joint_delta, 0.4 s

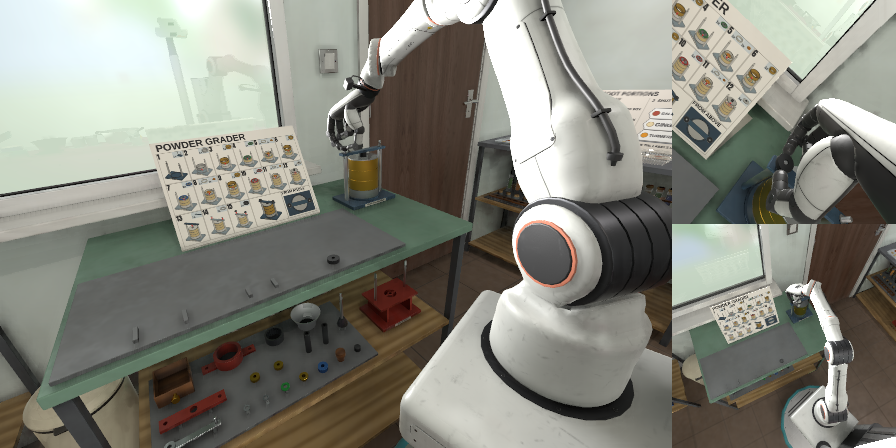R joints 33 29 76 11 50 -54, 715 -328 184, 3 -1 -100, 99 -10 3, 16, tips 25 40 154, 25 90 157, 9 64 89, -15 61 79, -31 59 72. Torso joints 405. Base. Camera 56 403 392, 63 -64 -43, -73 -68 -6

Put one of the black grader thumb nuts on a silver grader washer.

R504496500507514474522t495485513i497520511m500499508r500497509l501497507 B500500500
